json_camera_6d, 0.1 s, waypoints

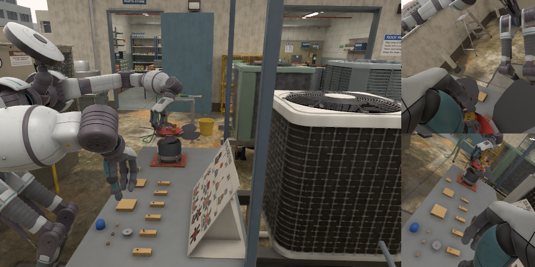R -228 164 755, -2 95 31, 20 -30 93, 30, tips 21 33 153, 34 83 155, 9 83 154. L -237 -42 1480, -2 95 31, 54 -25 80, 13, tips 29 -41 153, 34 -77 154, 8 -71 152. Base. Camera 637, 2 -95 -31
{"right": {"position": [-0.228, 0.164, 0.755], "rotation": [-0.980, -0.079, 0.183, 0.199, -0.299, 0.933], "gripper": 0.030, "thumb": [0.021, 0.033, 0.153], "index": [0.034, 0.083, 0.155], "middle": [0.009, 0.083, 0.154]}, "left": {"position": [-0.237, -0.042, 1.480], "rotation": [-0.840, -0.180, 0.513, 0.543, -0.251, 0.801], "gripper": 0.013, "thumb": [0.029, -0.041, 0.153], "index": [0.034, -0.077, 0.154], "middle": [0.008, -0.071, 0.152]}, "base": [0.000, 0.000, 0.000]}

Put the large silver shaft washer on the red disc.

{"right": {"position": [-0.233, 0.166, 0.760], "rotation": [-0.980, -0.079, 0.183, 0.198, -0.300, 0.933], "gripper": 0.037, "thumb": [0.021, 0.029, 0.153], "index": [0.034, 0.087, 0.155], "middle": [0.009, 0.087, 0.154]}, "left": {"position": [-0.239, -0.041, 1.478], "rotation": [-0.837, -0.184, 0.516, 0.547, -0.257, 0.796], "gripper": 0.001, "thumb": [0.029, -0.040, 0.153], "index": [0.033, -0.077, 0.154], "middle": [0.007, -0.071, 0.152]}, "base": [0.000, -0.001, 0.001]}
